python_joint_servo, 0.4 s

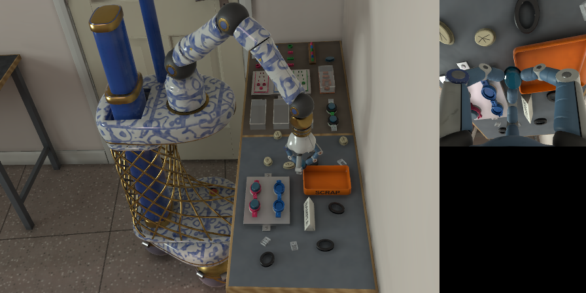R joints 30 41 -5 96 5 43 3, 472 -272 822, 0 1 -100, 76 -65 0, 30, tips 0 -23 132, 20 11 133, -20 11 133. Torso joints 500. Base. Camera 453 -1505 2035, -14 73 -67, 99 10 -11
arm.servo_j([0.519, 0.723, -0.091, 1.683, 0.096, 0.742, 0.044])
arm.gripper.move(0.030)
arm.move_thumb(0.000, -0.023, 0.132)
arm.move_index(0.020, 0.011, 0.133)
arm.move_middle(-0.020, 0.011, 0.133)
torso.move(0.500)
base.move(0.000, 0.000, 0.000)

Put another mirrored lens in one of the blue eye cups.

arm.servo_j([0.716, 0.775, -0.094, 1.581, 0.093, 0.793, -0.146])
arm.gripper.move(0.015)
arm.move_thumb(0.000, -0.019, 0.129)
arm.move_index(0.011, 0.007, 0.128)
arm.move_middle(-0.012, 0.007, 0.128)
